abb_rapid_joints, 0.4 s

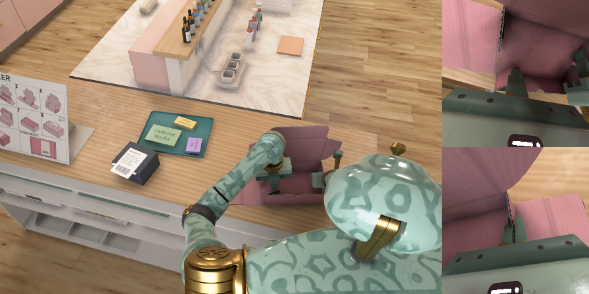R joints 67 33 -88 105 47 -89 108, 541 -121 18, 62 0 -78, 0 -100 0, 3. L joints 53 13 -47 94 99 -135 105, 483 52 61, 0 -15 -99, 0 -99 15, 0. Torso joints 299. Base. Camera -141 220 1007, 64 1 -76, -1 -100 -2
T_ROB_R: MoveAbsJ [66.6,32.8,-87.7,105.4,47.5,-88.8,108.1], vmax, fine, tool0;
T_ROB_R: g_MoveTo 2.6;
T_ROB_L: MoveAbsJ [52.9,12.7,-47.4,93.8,98.5,-135.2,105.2], vmax, fine, tool0;
T_ROB_L: g_MoveTo 0.0;
Set_torso [299.4];
Set_base [0.0,0.0,0.0];

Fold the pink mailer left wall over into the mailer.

T_ROB_R: MoveAbsJ [65.4,32.3,-88.7,103.7,44.7,-86.6,108.0], vmax, fine, tool0;
T_ROB_R: g_MoveTo 0.0;
T_ROB_L: MoveAbsJ [57.1,13.6,-47.9,94.4,105.8,-139.1,110.1], vmax, fine, tool0;
